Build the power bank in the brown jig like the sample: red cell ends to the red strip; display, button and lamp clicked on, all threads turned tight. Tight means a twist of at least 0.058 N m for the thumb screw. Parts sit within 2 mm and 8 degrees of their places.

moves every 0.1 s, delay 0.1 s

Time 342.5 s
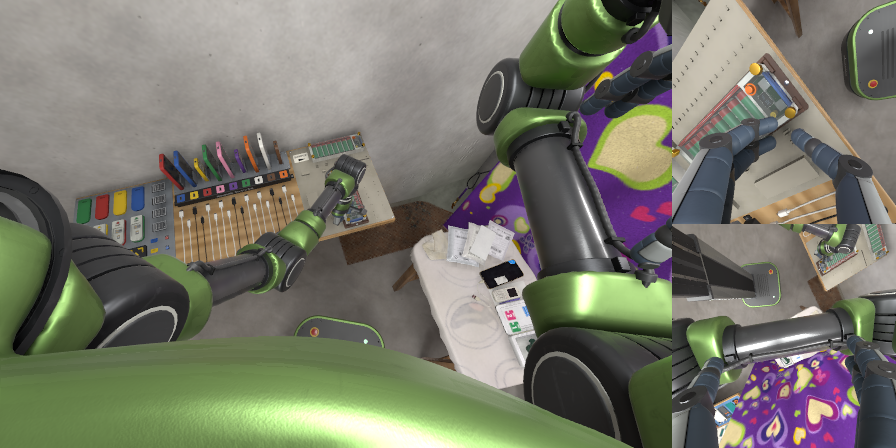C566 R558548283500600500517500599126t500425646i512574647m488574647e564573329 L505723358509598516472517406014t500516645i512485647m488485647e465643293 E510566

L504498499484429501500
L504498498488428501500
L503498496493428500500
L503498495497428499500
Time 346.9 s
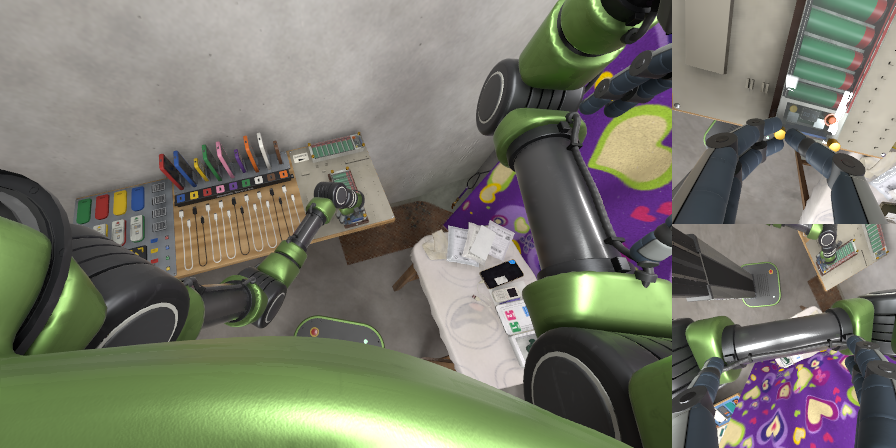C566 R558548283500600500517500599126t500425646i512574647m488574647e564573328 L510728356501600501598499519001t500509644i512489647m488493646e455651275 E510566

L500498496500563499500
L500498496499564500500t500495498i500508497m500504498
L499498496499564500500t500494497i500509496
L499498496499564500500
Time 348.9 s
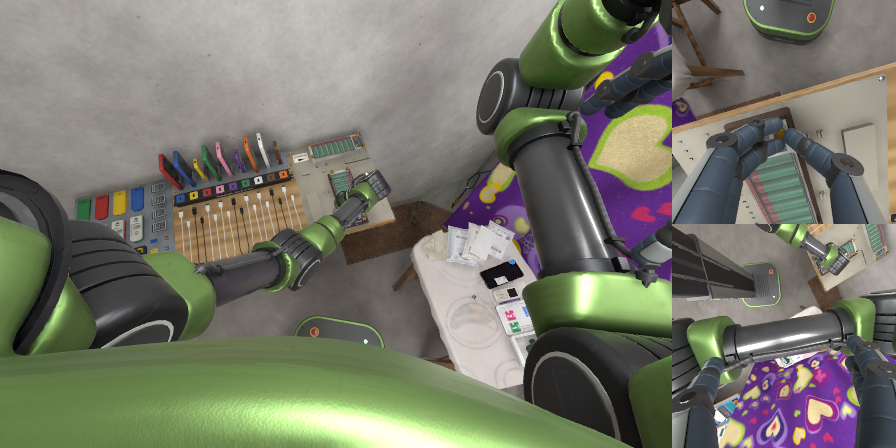C566 R558548283500600500517500599126t500425646i512574647m488574647e564573328 L507728356500600499404500528000t500508644i512490646m488495645e472643288 E510566

L500498501502564500500
L501498501502565500500
L501498502503565500500
L502498502503564500500
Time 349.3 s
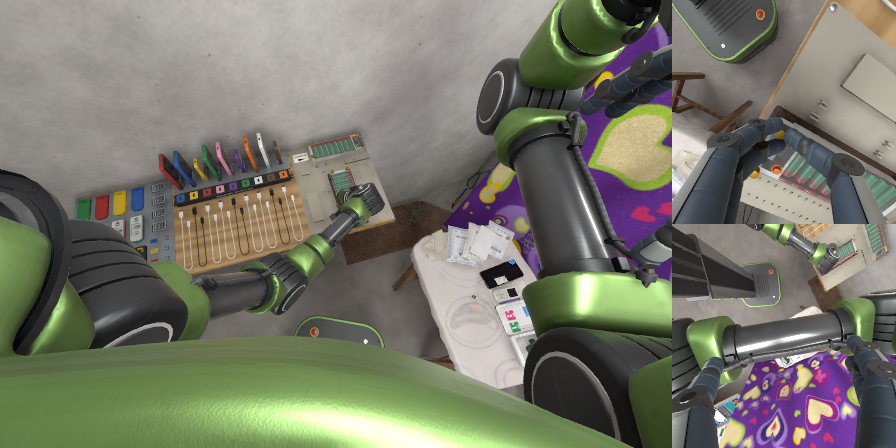C566 R558548283500600500517500599126t500425646i512574647m488574647e564573328 L508728356499600499449500586000t500509644i512491646m488495645e464649277 E510566

L502498501502562499500
L502499500502558499500
L502499500501550499500
L501499499501541499500
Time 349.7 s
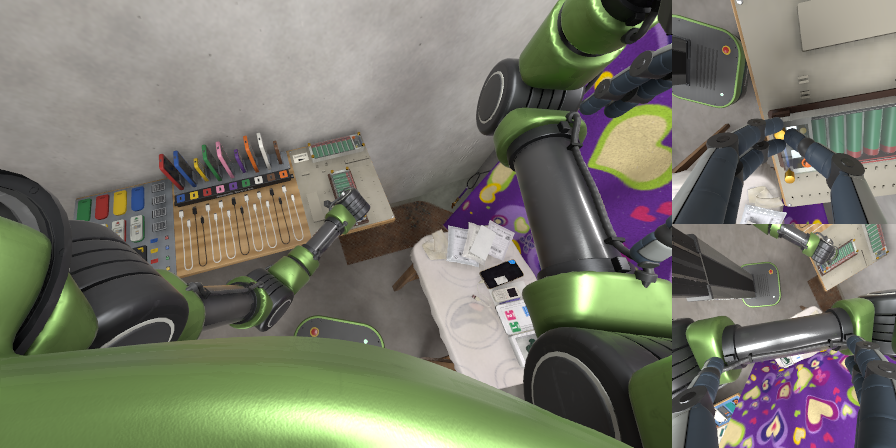C566 R558548283500600500517500599126t500425646i512574647m488574647e564573328 L509728357499600500514500599000t500509644i512491646m488495645e457652271 E510566

L501499499501529499500
L500499499500519499500t500495498i500506498m500502499
L500499499500511500500t500496498i500505498
L500499499500505500500
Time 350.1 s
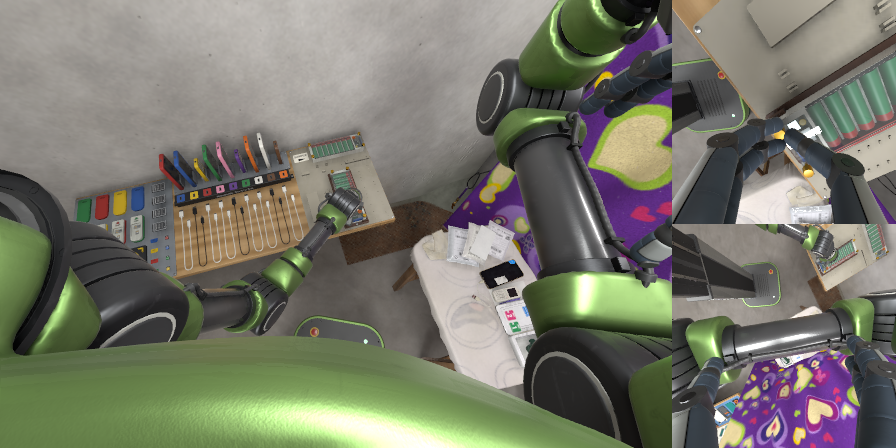C566 R558548283500600500517500599126t500425646i512574647m488574647e564573329 L509728357500600500541500591000t500509644i512490646m488495645e455652270 E510566

hold
Li500505498
hold
hold
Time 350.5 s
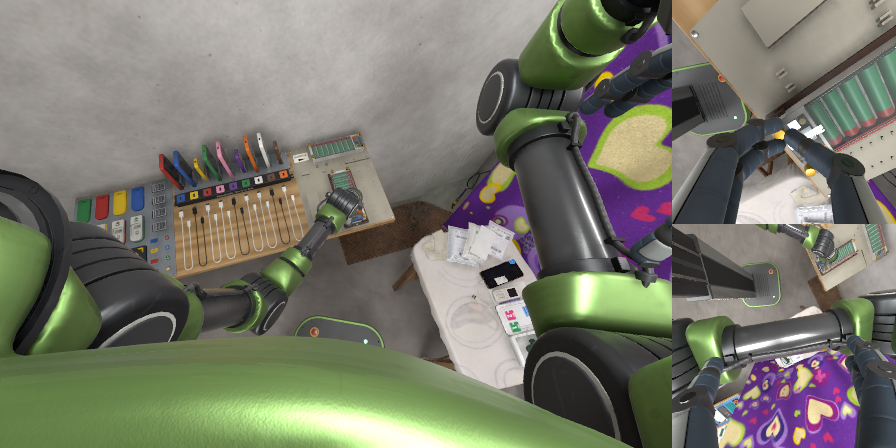C566 R558548283500600500517500599126t500425646i512574647m488574647e564573328 L509728357500600500542500591000t500509644i512490647m488495645e455652270 E510566

hold
hold
L500499498
hold
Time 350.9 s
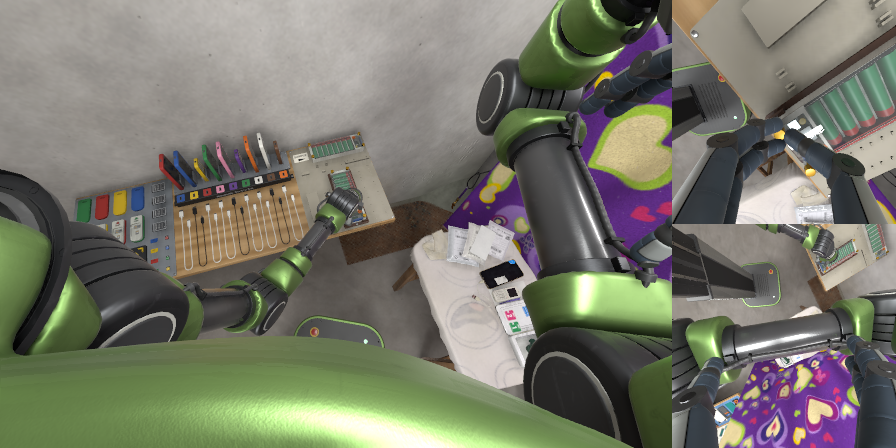C566 R558548283500600500517500599126t500425646i512574647m488574647e564573329 L509728357500600500542500591000t500509644i512490647m488495645e455652270 E510566

hold
L500500499t500496499m500501500
L500500499500498500500t500499500i500502499m500498500
L500497500501490500500t500504501i500497500m500493501
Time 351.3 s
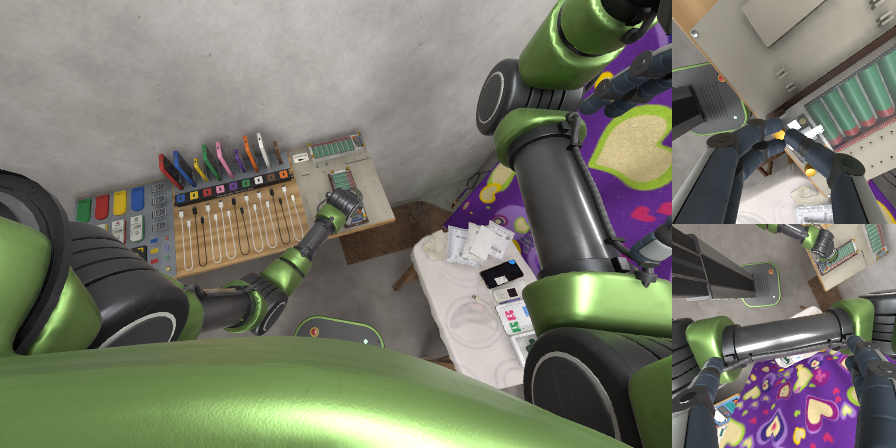C566 R558548283500600500517500599126t500425646i512574647m488574647e564573328 L509728357500600500542500591000t500509644i512490647m488495645e455652270 E510566

L500494501502479500500t500507501i500495500m500490501
L499491501502464499500t500507501i500495500m500490501
L498490501502450499500i500496500m500492501
L497493500501439500500m500497500
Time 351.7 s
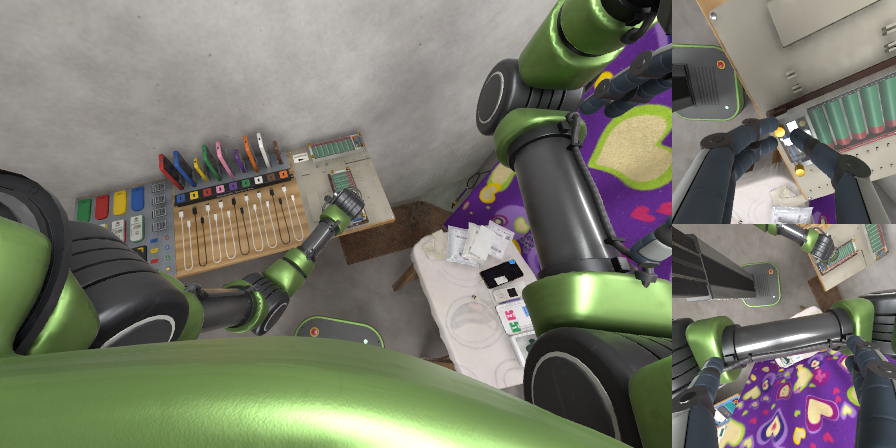C566 R558548283500600500517500599126t500425646i512574647m488574647e564573329 L508726357500600501508499600015t500516646i512485647m488485647e457652270 E510566

L497495500501433500500i500499500
L497498498500431500500m500501500
L497498497500430501500i500501500
L497499496500430501500
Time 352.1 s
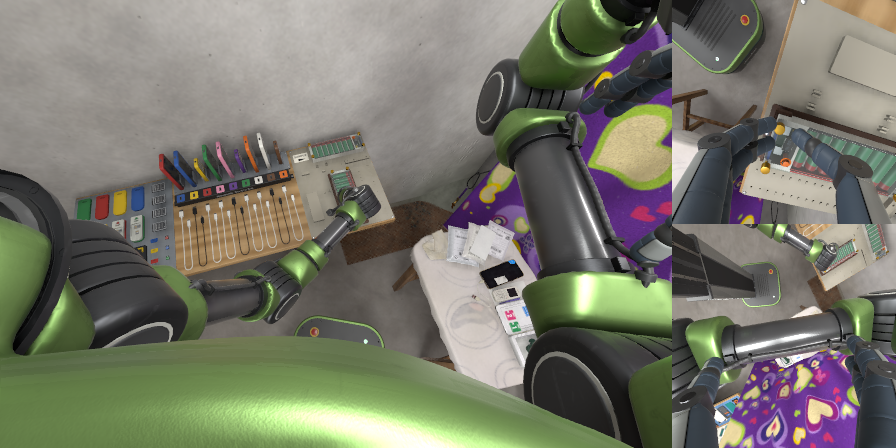C566 R558548284500600500517500599126t500425646i512574647m488574647e564573329 L507725357500600501435499576016t500517646i512484647m488484647e465649278 E510566

L498499496500430501500
L498499496499430501500
L499499496499429500500
L499499496499429500500
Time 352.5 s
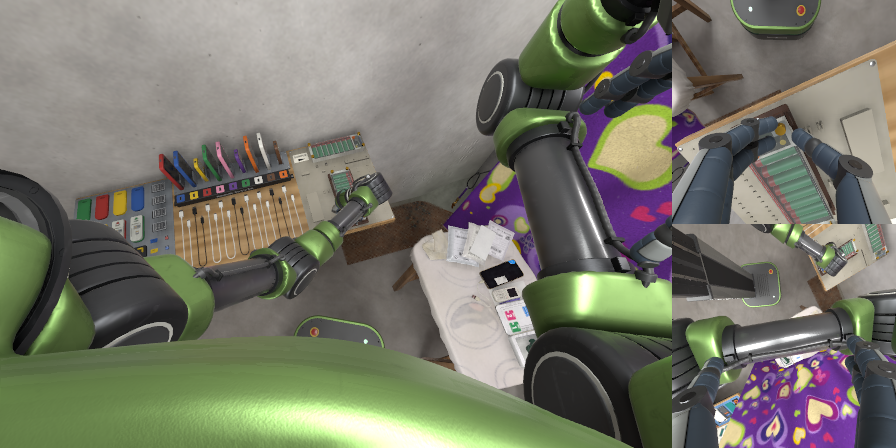C566 R558548283500600500517500599126t500425646i512574647m488574647e564573328 L507725356499600500400499503015t500517646i512485647m488484647e474642290 E510566

L499499496499430500500
L500499496499430500500
L500499496499430500500
L501498497499430500500
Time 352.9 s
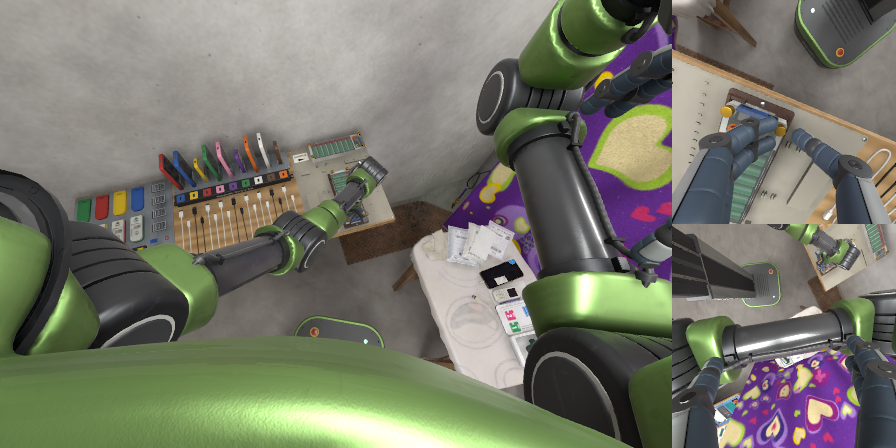C566 R558548283500600500517500599126t500425646i512574647m488574647e564573328 L508725354499600500430499429015t500517646i512485647m488484647e476635301 E510566

L501498497499430500500
L502498498500430500500
L502499498500430500500
L502499498499430500500
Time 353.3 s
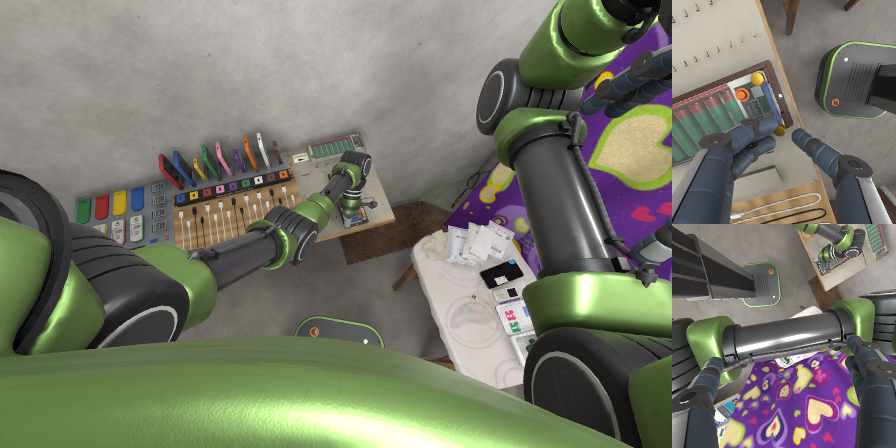C566 R558548283500600500517500599126t500425646i512574647m488574647e564573328 L509725354499600499514499401015t500517646i512485647m488484647e470638301 E510566

L502499499499430499500
L501499499500430499500
L501499500500430499500
L501499501500430499500
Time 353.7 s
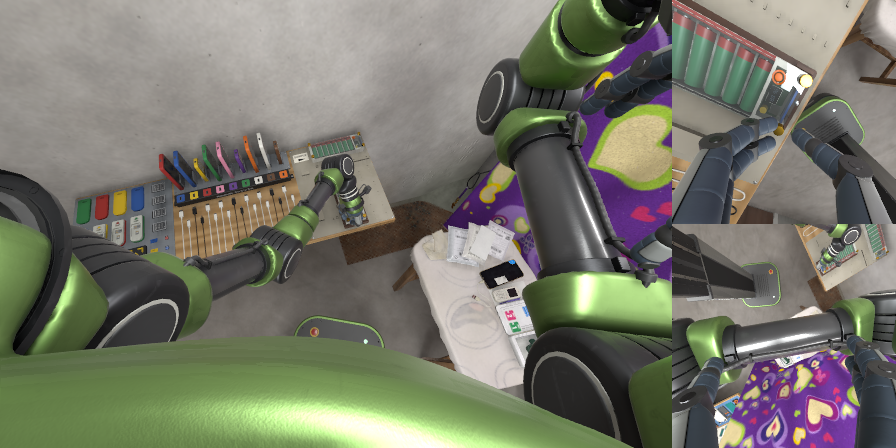C566 R558548283500600500517500599126t500425646i512574647m488574647e564573328 L509725354500600499576499435015t500517646i512485647m488484647e461645291 E510566

L501498502501430499500
L501498502501430499500
L501499502501430499500
L500501501501432499500
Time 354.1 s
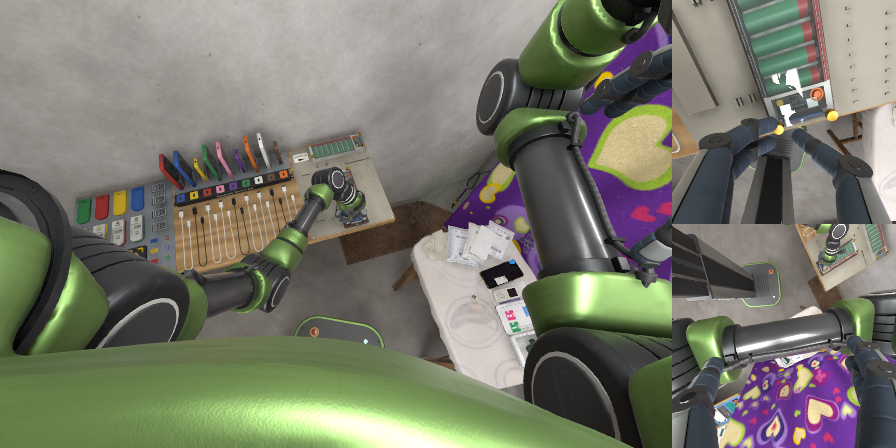C566 R558548283500600500517500599126t500425646i512574647m488574647e564573328 L510725356501600499599499512015t500517646i512485647m488484647e456651277 E510566

L499504501501437500500
L498506500501448501500
L498506499500460501500
L499504499500476501500
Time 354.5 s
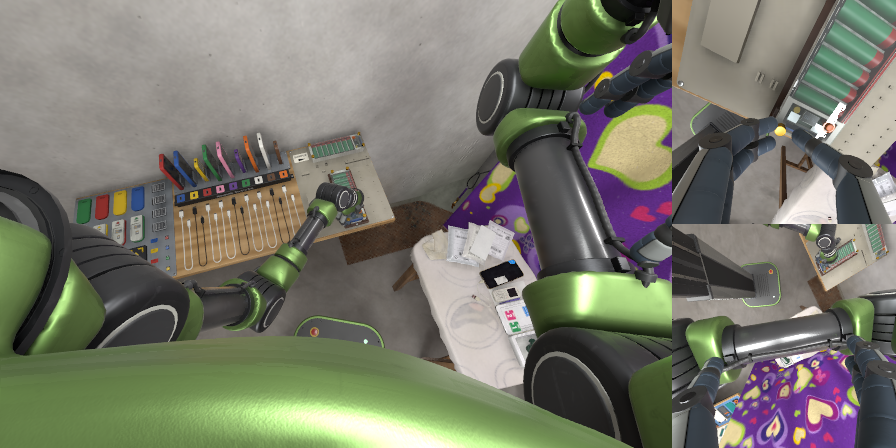C566 R558548284500600500517500599126t500425646i512574647m488574647e564573329 L509727356500600500572500569015t500517646i512485647m488484647e454652271 E510566

L499502499500488500500
hold
hold
hold
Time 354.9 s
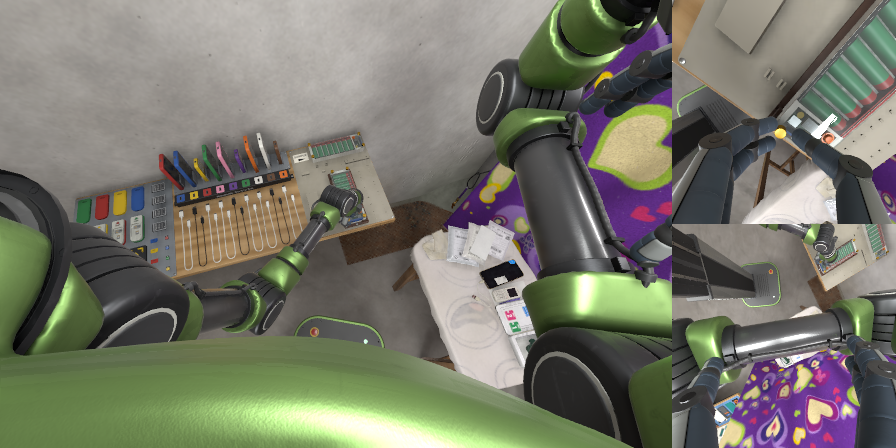C566 R558548284500600500517500599126t500425646i512574647m488574647e564573328 L509727356500600500564500577015t500517646i512485647m488484647e454652270 E510566

hold
L499501499500500501500t500494500i500505500m500505500
L499502499
Lt500494500i500505500m500505500
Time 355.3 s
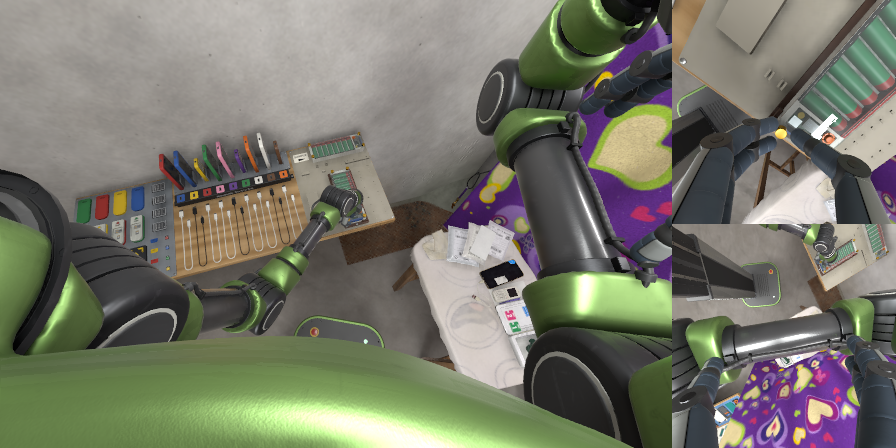C566 R558548283500600500517500599126t500425646i512574647m488574647e564573329 L509728356500600500564500577008t500513646i512488647m488488647e454652270 E510566

L500500499500501500500t500494500i500505500m500505500
L501499499500504500500t500499500i500501500m500505500
L501499500501508500500m500505500
L502499499501517499500t500496498i500504498m500501499
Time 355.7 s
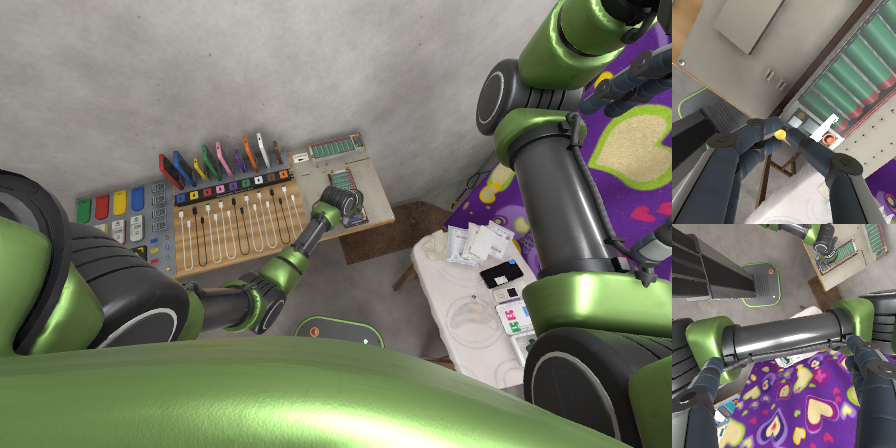C566 R558548283500600500517500599126t500425646i512574647m488574647e564573329 L509728356499600500567500574004t500511646i512489647m488492647e454652270 E510566

L502499499501526499500t500492497i500507497m500502498
L502499499501538499500t500491497i500508497m500503498
L502498498501548499500t500493497
L501498497500556499500i500508497
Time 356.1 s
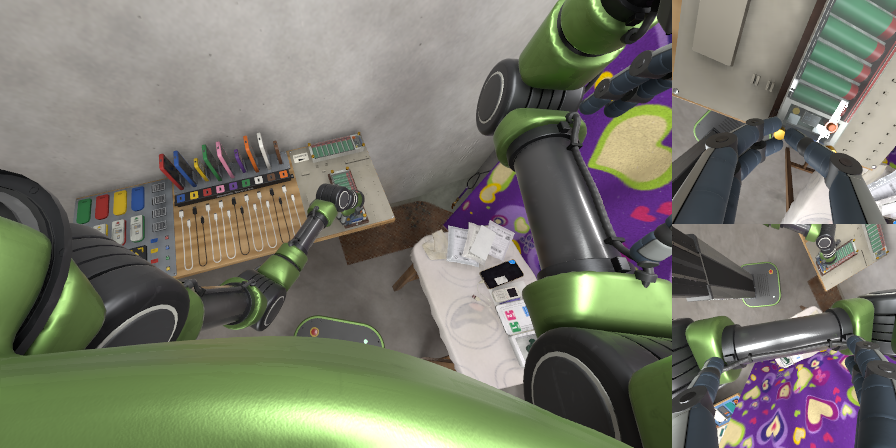C566 R558548284500600500517500599126t500425646i512574647m488574647e564573328 L510728356500600501590500543001t500508645i512489647m488492646e455652273 E510566

L501498496500561499500i500509497
L500498496500563499500t500493497m500503499
L499498496500564499500t500492496i500510496m500504498
L499498496499564500500i500511496
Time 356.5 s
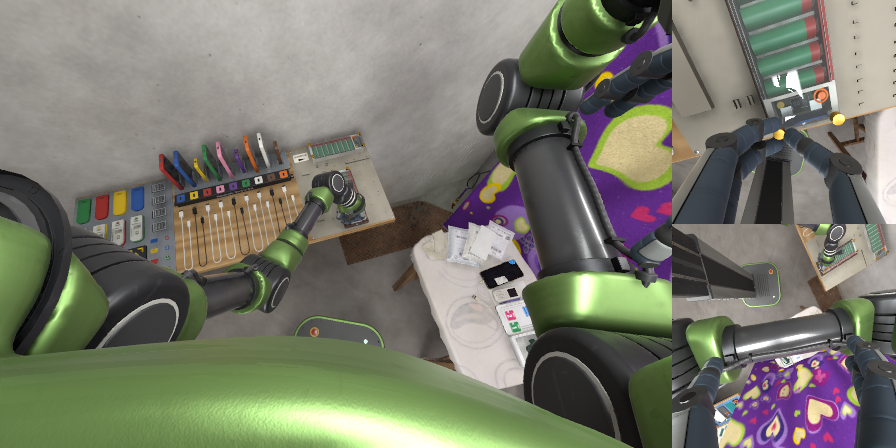C566 R558548283500600500517500599126t500425646i512574647m488574647e564573328 L510728355501600501593499464000t500508645i512489647m488493646e458649283 E510566

L498498496499564500500t500492497i500509497m500505498
L498498496499563500500
L497498496499563500500
L497499497500563500500t500493497m500503499
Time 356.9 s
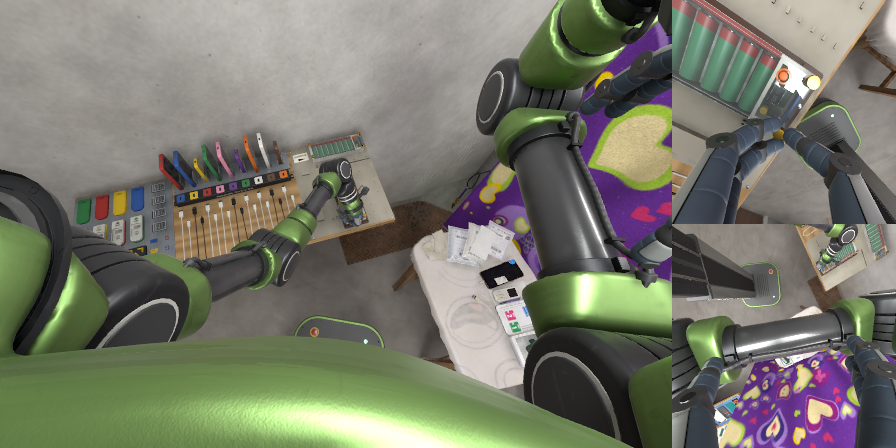C566 R558548283500600500517500599126t500425646i512574647m488574647e564573328 L509728354501600500552499415000t500507645i512488647m488493646e464642295 E510566

L497499497500563500500t500495497i500508497
L497499498499563500500
L497499498499563501500t500494497
L497499499499564501500t500493497i500509497m500504498
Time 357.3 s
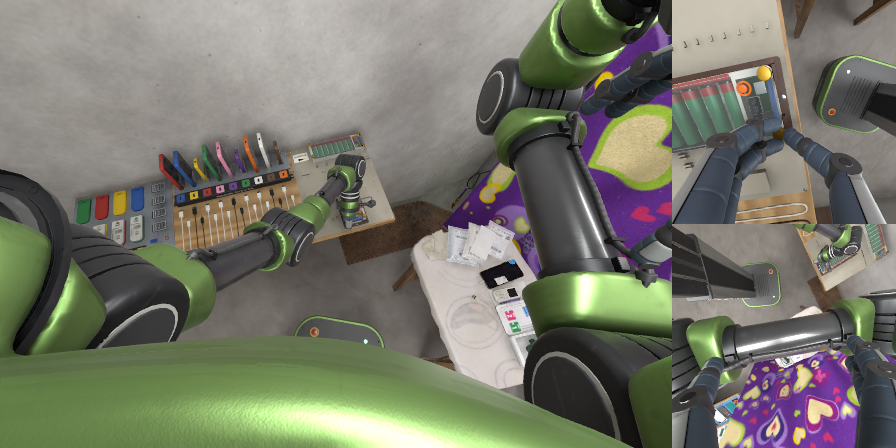C566 R558548283500600500517500599126t500425646i512574647m488574647e564573328 L508728354500600499472499404000t500508645i512489647m488493646e472635303 E510566

L497499499500564501500t500492497
L497498500500564500500
L497498500500563500500
L498498500500563500500
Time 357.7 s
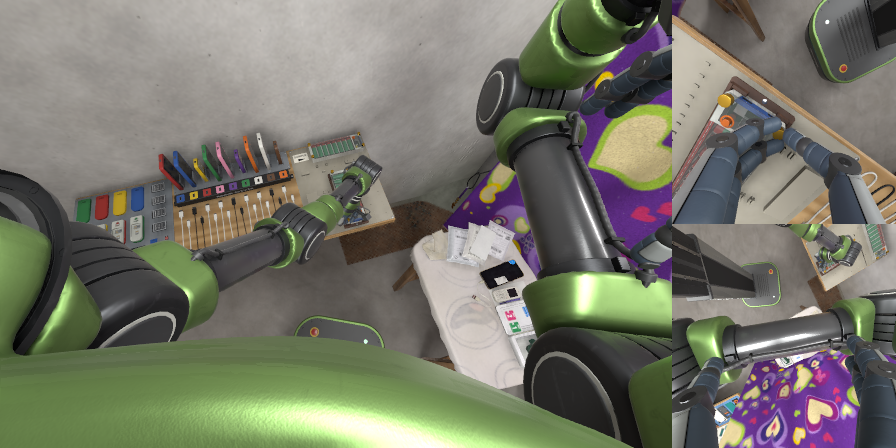C566 R558548283500600500517500599126t500425646i512574647m488574647e564573328 L507728355500600498414499448000t500507645i512489648m488493646e476635300 E510566

L499499501501564500500
L499499501501564500500
L500499501501564500500
L500498501501564500500
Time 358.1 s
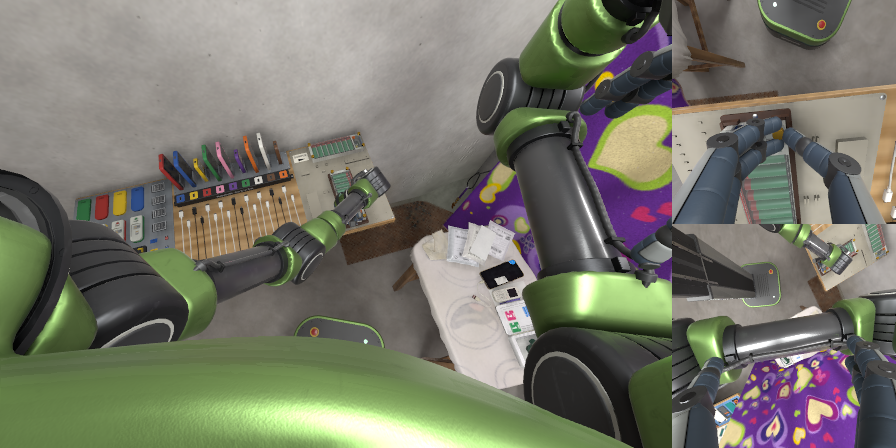C566 R558548283500600500517500599126t500425646i512574647m488574647e564573328 L507728355499600499401500510000t500507645i512489647m488493646e474641291 E510566

L501498501501564500500
L501498501502564500500
L502498501502564500500
L502498500502564499500
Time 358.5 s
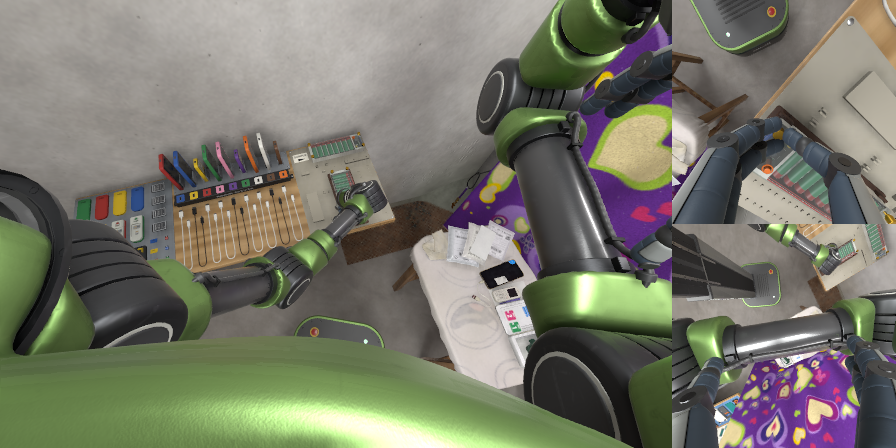C566 R558548283500600500517500599126t500425646i512574647m488574647e564573328 L507728356498600499434499575000t500507645i512489647m488494645e466648279 E510566

L503498500502564499500
L503499500501562499500
L502499499501558499500
L502499499500550498500
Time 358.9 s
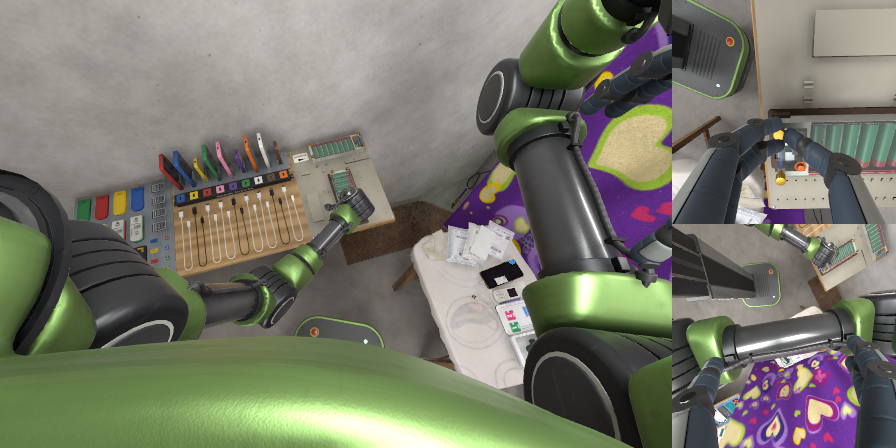C566 R558548283500600500517500599126t500425646i512574647m488574647e564573328 L508728357498600500500500600000t500508645i512490647m488494645e458651272 E510566

L501499498500541498500
L501499498500529498500
L500499498500519498500
L500499498
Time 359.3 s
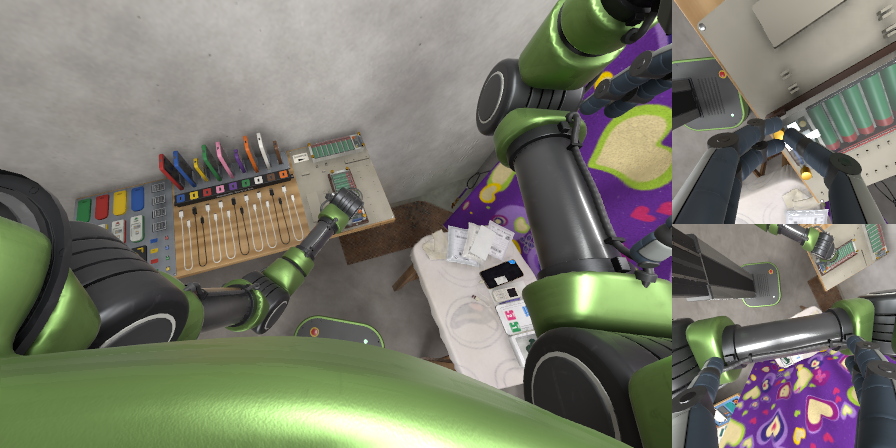C566 R558548283500600500517500599126t500425646i512574647m488574647e564573328 L509728357498600500541501591000t500508645i512490647m488494645e456652270 E510566

L500499498500504499500
hold
hold
hold
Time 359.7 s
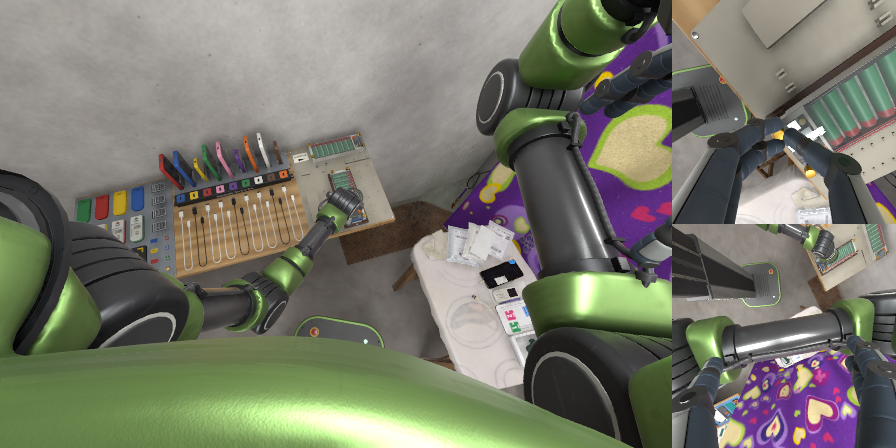C566 R558548283500600500517500599126t500425646i512574647m488574647e564573328 L509728357498600500543501590000t500508645i512490647m488494645e455652270 E510566

hold
L499499498501498498500t500497498i500504498m500499500
L499497499501490498500t500504500i500499499m500494501
L499494500502479498500t500508500i500495499m500491501
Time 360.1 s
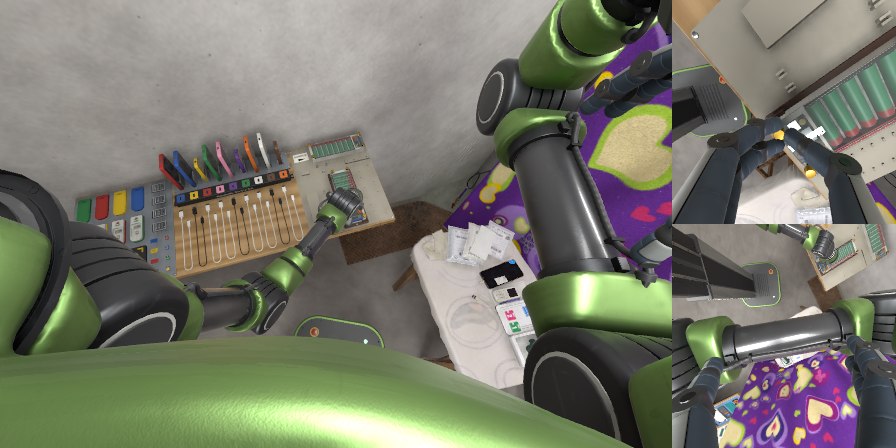C566 R558548283500600500517500599126t500425646i512574647m488574647e564573328 L509728357499600500540500592001t500509645i512490647m488494645e455652270 E510566

L498491501502463499500t500508500i500494499m500490501
L498490501502449499500i500495500m500491501
L497492501502439499500t500502500i500498500m500496501
L498495500501433500500m500499500
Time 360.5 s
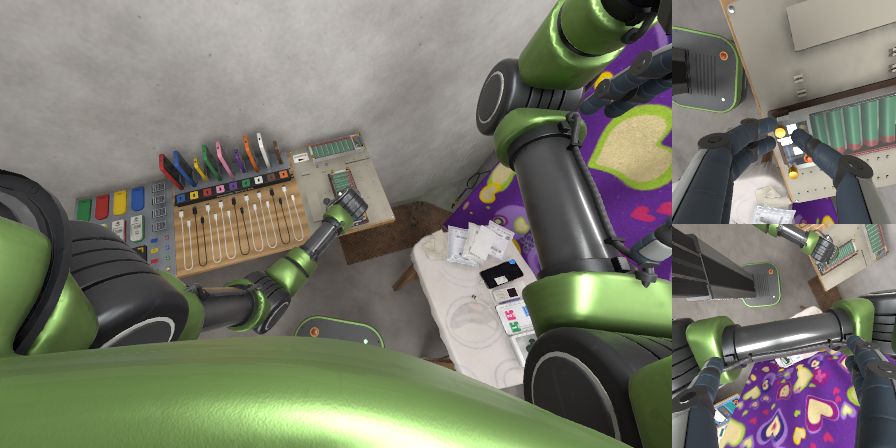C566 R558548284500600500517500599126t500425646i512574647m488574647e564573329 L508726357499600501480499598016t500517645i512484646m488483647e459651272 E510566

L497498498501431500500m500501500
L498498498500430501500
L497499496500430501500
L498498496500430501500
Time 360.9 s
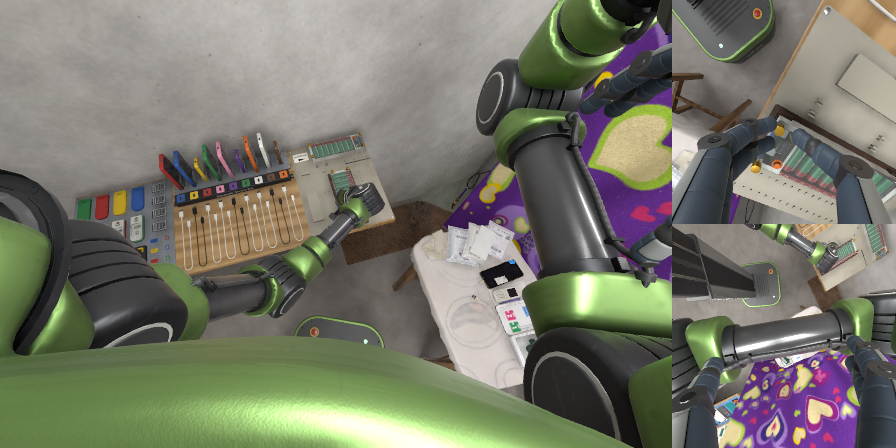C566 R558548283500600500517500599126t500425646i512574647m488574647e564573328 L507725356499600500415499552016t500517645i512484646m488484646e467647281 E510566

L498499495500430500500
L499499496499430500500
L499499496499430500500
L500499496499430500500
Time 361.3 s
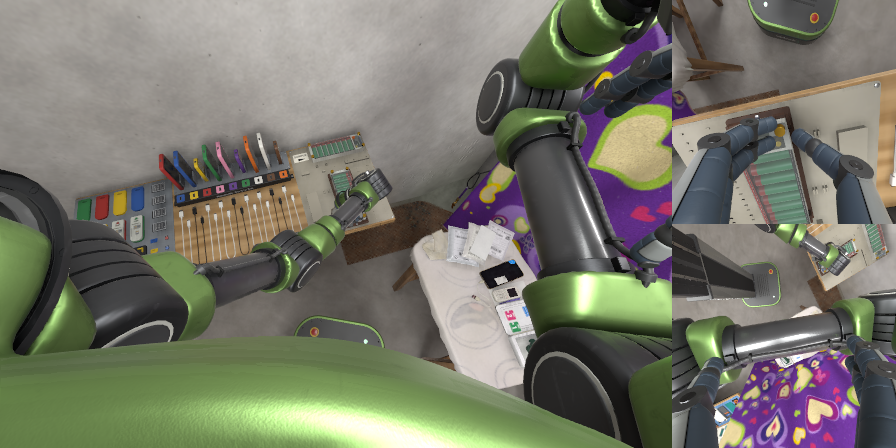C566 R558548283500600500517500599126t500425646i512574647m488574647e564573328 L507726355499600500401499483016t500517645i512484646m488484646e475640294 E510566

L500499496499430500500
L500499497499430500500
L501498497499429500500
L501498497499429500500
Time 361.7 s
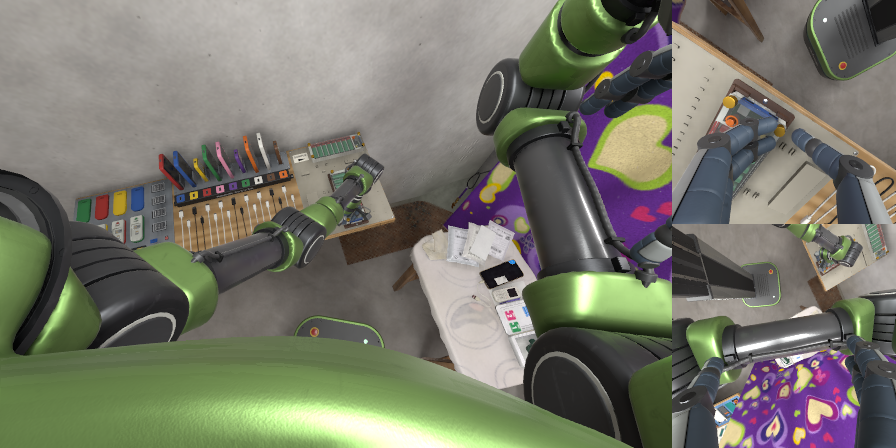C566 R558548283500600500517500599126t500425646i512574647m488574647e564573328 L508726354500600499445499416016t500517645i512484646m488484646e475635302 E510566

L502498497500430500500
L501499498500430500500
L502499498500430500500
L502499499499430499500
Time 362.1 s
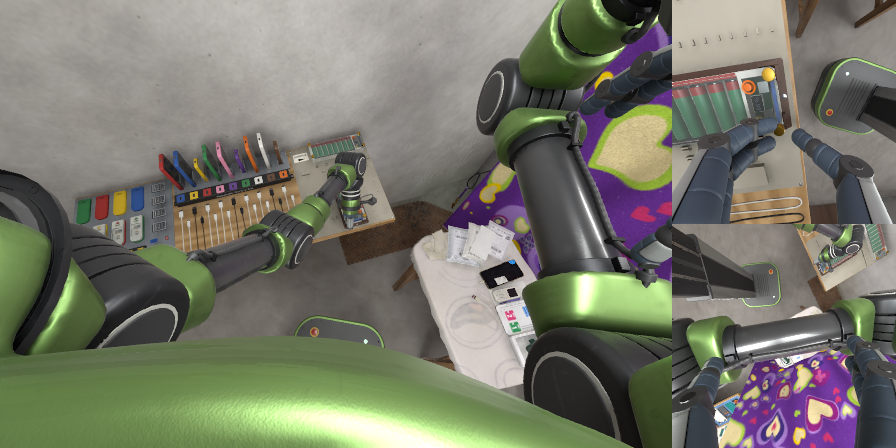C566 R558548283500600500517500599126t500425646i512574647m488574647e564573328 L509725354500600500534500406016t500517645i512484646m488484646e467640299 E510566

L502498500500430499500
L501499501500430499500
L501499501500430499500
L501499501500430498500
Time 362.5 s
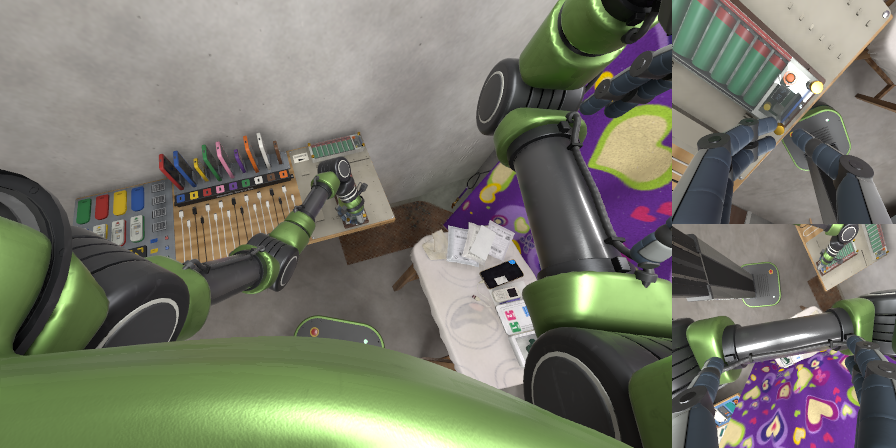C566 R558548283500600500517500599126t500425646i512574647m488574647e564573328 L509725355500600499588499452016t500517645i512484646m488484646e460647287 E510566

L501498502501430498500
L501499502501430499500
L500501502501432500500
L499504501501437500500
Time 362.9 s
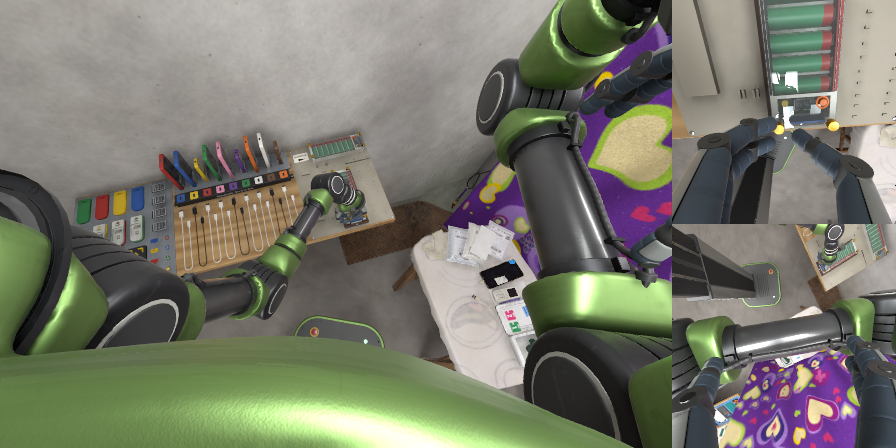C566 R558548283500600500517500599126t500425646i512574647m488574647e564573329 L510725356501600500595499531016t500517645i512484646m488484646e455651275 E510566

L498506500501448501500
L498506499500460501500
L499504499500476501500
L499502499500488501500
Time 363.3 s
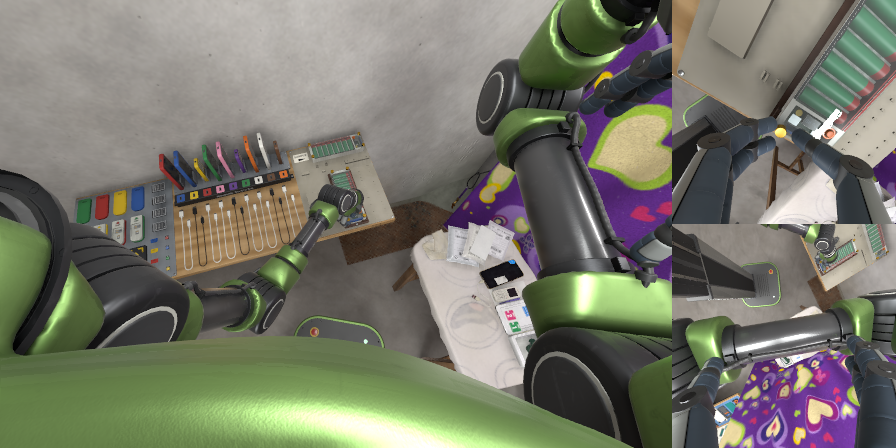C566 R558548284500600500517500599126t500425646i512574647m488574647e564573329 L509727356500600500566500575016t500517645i512484646m488484646e454652270 E510566

hold
hold
hold
hold
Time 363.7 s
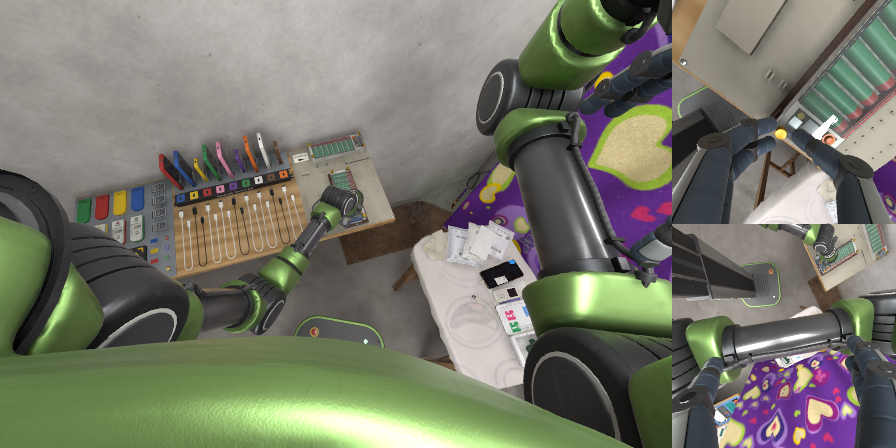C566 R558548283500600500517500599126t500425646i512574647m488574647e564573329 L509728356499600500564500577016t500517645i512484646m488484646e454652270 E510566

L499500498500500499500t500498500i500502500m500502500
L499501498t500495500i500504500m500504500
L500501499m500504500
L501501500500501500500t500495500i500504500m500505500
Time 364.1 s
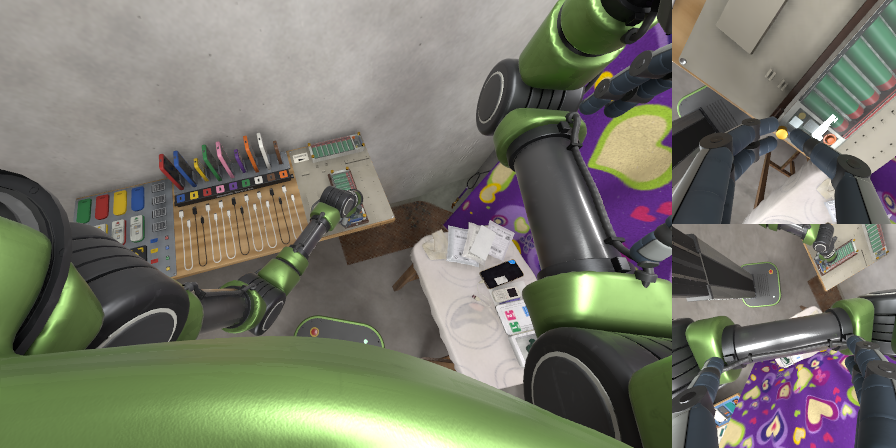C566 R558548283500600500517500599126t500425646i512574647m488574647e564573329 L509728356500600500564500577008t500513645i512488646m488488646e454652270 E510566

L501500500500504500500t500495500i500504500m500505500
L501499500501508499500t500495500i500501500m500505500
L502499500501517499500t500501500i500499500m500505500
L502499499501526499500t500499500i500502500m500501500
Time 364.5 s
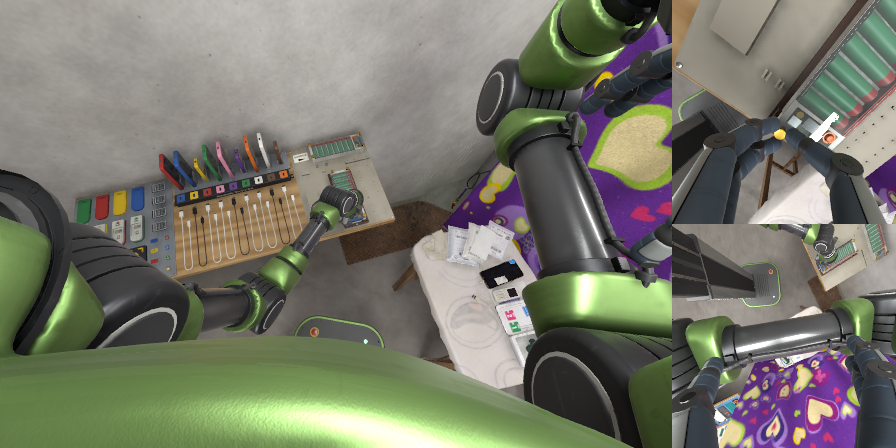C566 R558548284500600500517500599126t500425646i512574647m488574647e564573329 L509728356501600501573499568004t500510646i512487647m488492647e454652271 E510566

L502499498501538499500t500496498i500506498m500502499
L502498498501546499500t500492497i500508498m500504498
L502498498501543499500i500507497
L501498499500534499500t500494498m500502499
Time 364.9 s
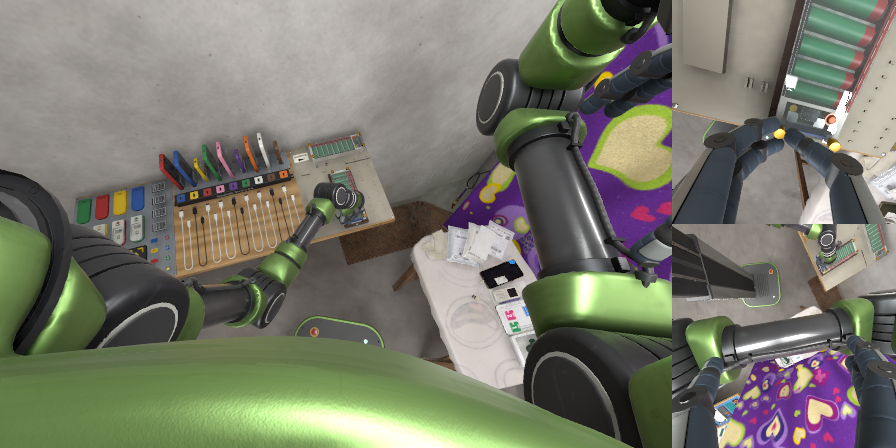C566 R558548284500600500517500599126t500425646i512574647m488574647e564573328 L510728356501600501595499531000t500508645i512487647m488494646e455651274 E510566

L500498498500526499500i500508497
L500498498500522499500
L500498498500521500500t500495497i500509496m500501499
L500498498500523500500t500494497i500510496m500502499
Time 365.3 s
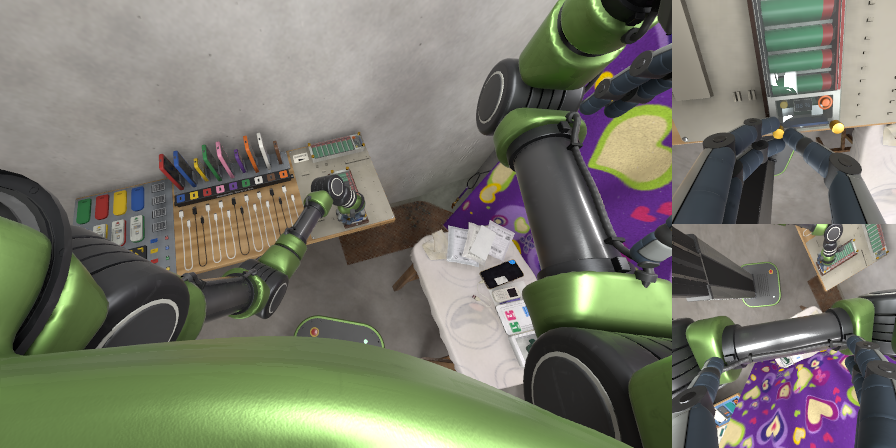C566 R558548283500600500517500599126t500425646i512574647m488574647e564573328 L510728355502600500600498503000t500507645i512487647m488495645e456650278 E510566

L499499497500535501500
L498499496500548501500t500497499i500509497m500499500
L498499496500558501500m500499500
L498499496499562500500
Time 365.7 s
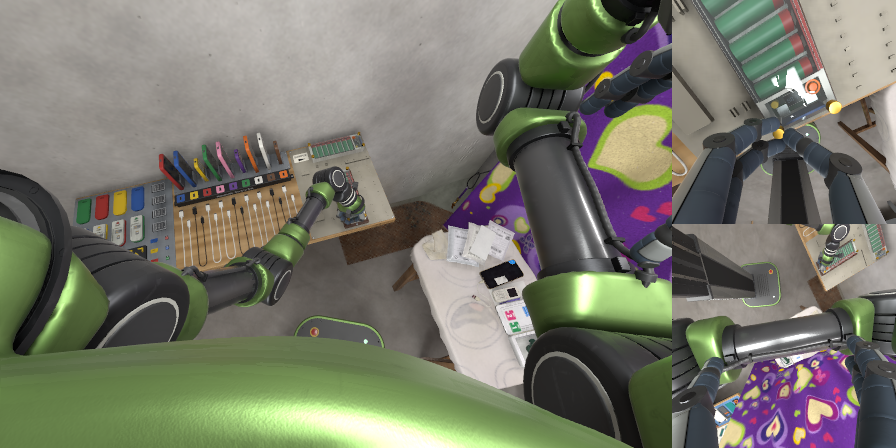C566 R558548283500600500517500599126t500425646i512574647m488574647e564573328 L510728355501600500589499455000t500508645i512487647m488495645e459647287 E510566

L497499496499563500500t500496498i500508497
L497498497499563500500
L497499497499563500500t500495498i500509497m500501500
L497499498499563500500t500496498i500508497m500500501
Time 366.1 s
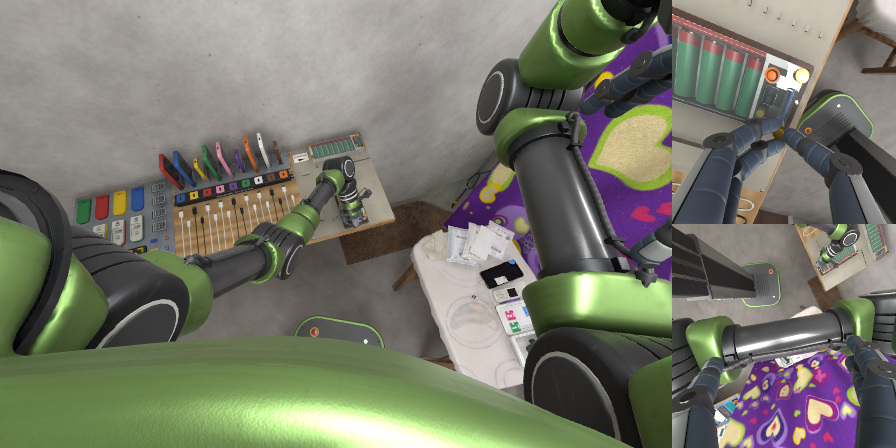C566 R558548283500600500517500599126t500425646i512574647m488574647e564573328 L509728354501600499535499406000t500507645i512487647m488495645e467640298 E510566

L497499498500563500500
L497499498500563501500t500495498i500509497
L497499499500563501500t500494497i500510496m500501499
L497499499500564501500m500502499
